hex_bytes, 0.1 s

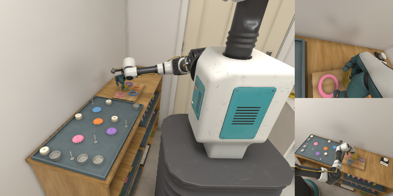R -172 563 1072, -1 100 2, -60 -2 80, 33, tips 15 14 125, 15 80 126, 6 44 74, -10 40 65, -21 39 59. Base. Camera 650, 2 52 85, 100 -4 0

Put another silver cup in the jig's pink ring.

8E37737FB80680F71EE1A8007DE8067FE825805800800800800800800800800800800800800
